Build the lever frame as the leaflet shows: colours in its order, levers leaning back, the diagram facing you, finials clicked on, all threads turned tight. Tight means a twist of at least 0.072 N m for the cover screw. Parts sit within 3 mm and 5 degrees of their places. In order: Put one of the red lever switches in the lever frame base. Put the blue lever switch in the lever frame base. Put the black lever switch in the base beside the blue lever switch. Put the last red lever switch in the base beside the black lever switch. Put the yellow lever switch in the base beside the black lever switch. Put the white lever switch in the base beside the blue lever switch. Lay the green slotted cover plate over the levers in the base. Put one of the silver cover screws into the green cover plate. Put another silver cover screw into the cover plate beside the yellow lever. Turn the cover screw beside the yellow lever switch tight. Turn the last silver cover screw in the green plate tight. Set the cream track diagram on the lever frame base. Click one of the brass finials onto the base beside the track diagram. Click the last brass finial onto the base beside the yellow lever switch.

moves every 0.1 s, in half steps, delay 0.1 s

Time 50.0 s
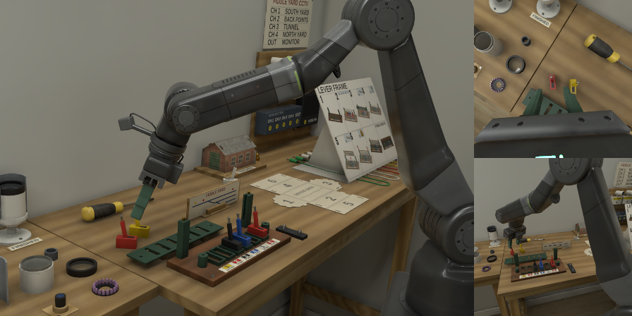C516 R458604496466594500499500600042e558503488

hold
R496516500
R491534500500498500500
R487546501
R486550499
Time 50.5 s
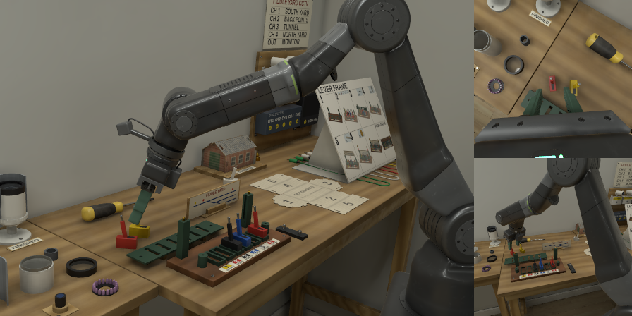C516 R457607496466594500498500600042e556505488

R486544499
R489532501
R496520502
R498510501
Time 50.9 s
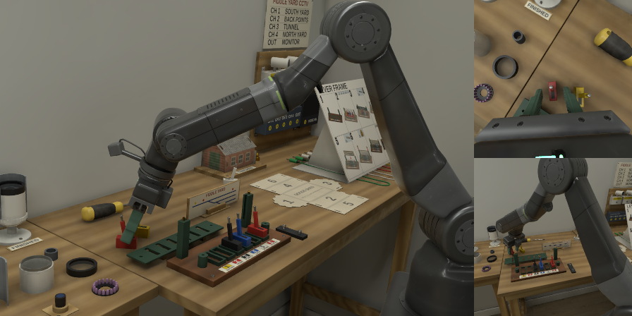C516 R453617496466594500498500600042e549509487

R500504500
hold
R503498501500500500460
R503498501500500500460
R503498501500500500460
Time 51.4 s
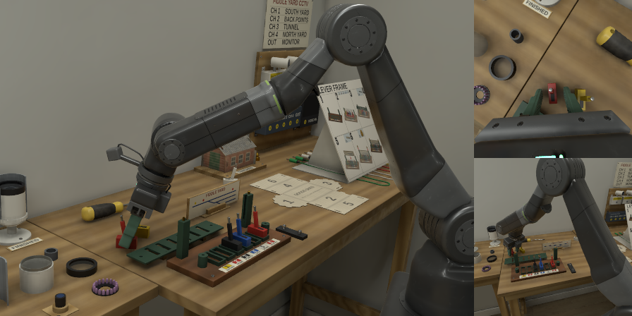C516 R453619496466594500498500600042e548510487

hold
R503498501500500500475
hold
hold
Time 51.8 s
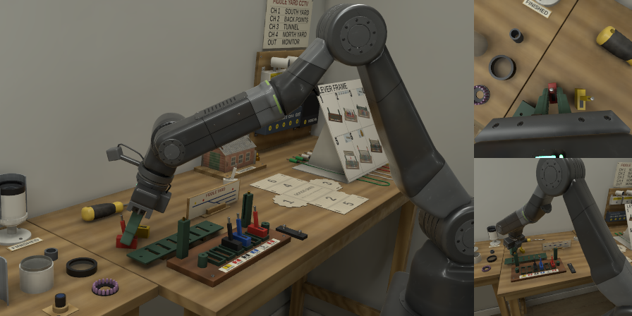C516 R453619496466594500498500600015e548510487

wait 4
R504480500
R507458501498502501500
R510430501496508502500
R512410500496514500500
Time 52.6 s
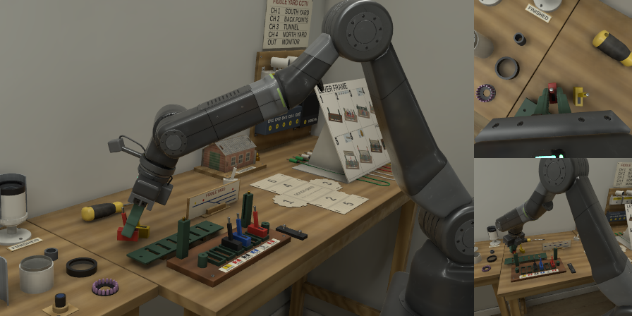C516 R453613496466594499499501600015e550508487

R523402496493520499500
R537408493490526499500
R562428489490526499500
R583452484490526499500
